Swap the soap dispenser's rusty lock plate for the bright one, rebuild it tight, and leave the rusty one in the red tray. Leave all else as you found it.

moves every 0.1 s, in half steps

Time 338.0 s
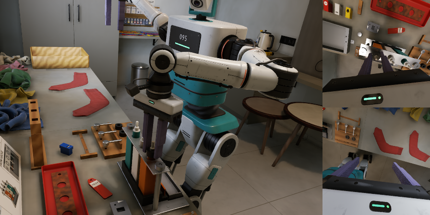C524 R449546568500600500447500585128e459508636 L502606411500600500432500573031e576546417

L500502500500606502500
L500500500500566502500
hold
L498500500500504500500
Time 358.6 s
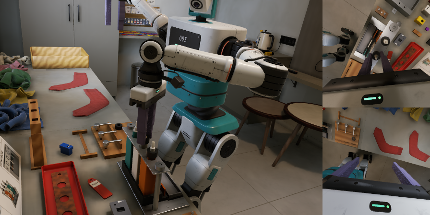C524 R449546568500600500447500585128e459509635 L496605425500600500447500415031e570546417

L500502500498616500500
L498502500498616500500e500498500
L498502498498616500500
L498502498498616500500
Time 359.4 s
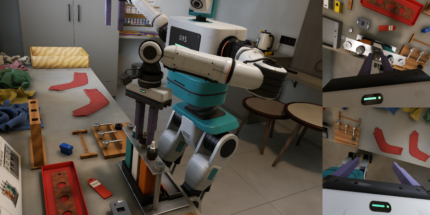C524 R449546568500600500447500585128e459509636 L496605425500600501428500570031e570547417

L498502500498618500500
L498500500498610502500
L500500500500566502500
L500500500500522502500
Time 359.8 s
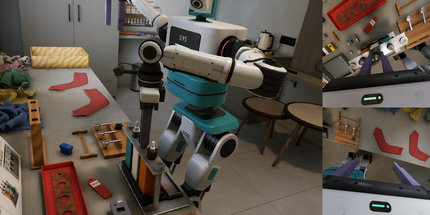C524 R449545568500600500447500585128e459509636 L496605425500600500491500600031e570547417

L498500500
hold
L498500500500500500510
hold
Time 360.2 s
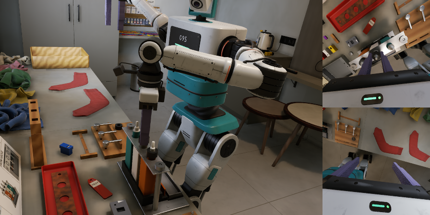C524 R449545568500600500447500585128e459509636 L496605425500600500495500600031e569547417

L500500500
hold
L500500500500492502500
L500500500500450500500
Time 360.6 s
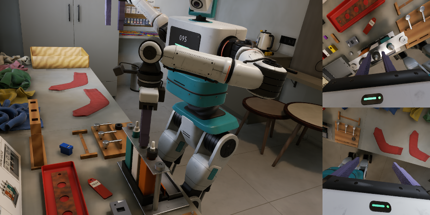C524 R449545568500600500447500585128e459509636 L495605425500600500493500600041e570547417

L502500500500406500500
Re502500500 L500502500500390500500e502494500
L500502498500386500500
L500498500502384500500
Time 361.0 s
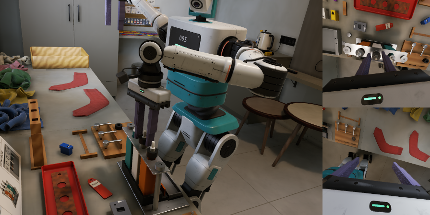C524 R449545568500600500447500585128e459509636 L496605425500600500424500565041e570546417

L500500502502384500500
L500500500502384500500
L500500500500386500500
L500500500500386500500e502496500
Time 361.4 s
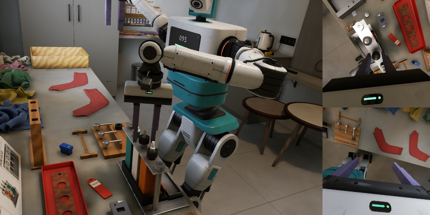C524 R449545568500600500447500585128e459509636 L496605425500600500402500483041e570547417

L500500500500384500500
L500500500502384500500
L500500500502384502500
L500500500500384500500e502494500
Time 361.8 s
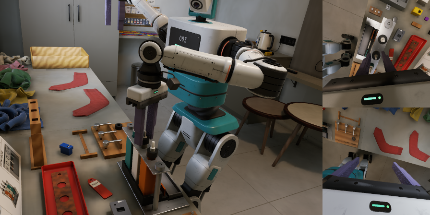C524 R449545568500600500447500585128e459509635 L496605425500600500451500413041e570546417

L500500500500386500500
L498500500500386500500
L500500500500384500500
L500500500500384500500
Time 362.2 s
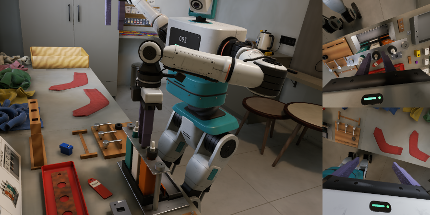C524 R449545568500600500447500585128e459509635 L495605425500600500537500407041e570546417

L500500500500384500500e502492500
L500500500500384500500
L500500500500386502500
L502500500502386500500
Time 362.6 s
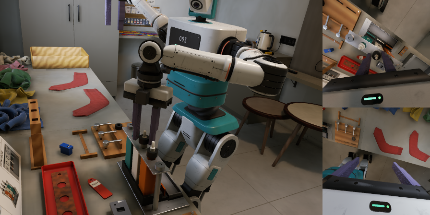C524 R449545568500600500447500585128e459509635 L495605425500600500595500470041e570545417

L502500500502384500500
L500500500500384500500
L500500500500386500500e502492500
L500500500500386500500
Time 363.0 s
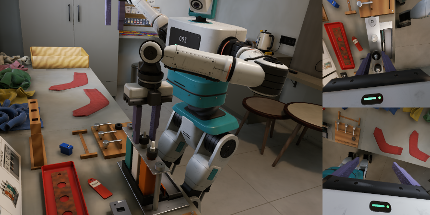C524 R449545568500600500447500585128e459509635 L496605425500600500584500554041e570544417

L500500500500392500500
L500500500502434500500
L500500500502478500500
hold
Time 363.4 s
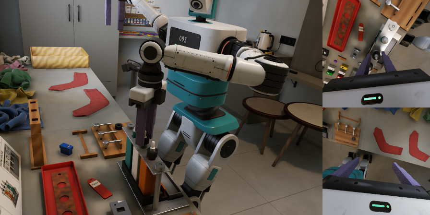C524 R449546568500600500447500585128e459509635 L496605425500600500546500589041e570544417

hold
L500500500500500500460
hold
hold
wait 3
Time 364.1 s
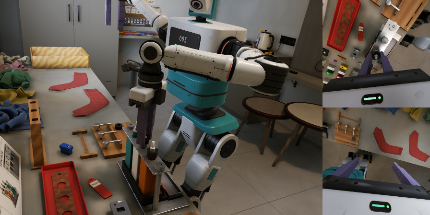C524 R449545568500600500447500585128e459509635 L496605425500600500546500589031e570544417

L500500500500508500500
L500500500498550500500
L500500500498594500500
L500500500498612500500
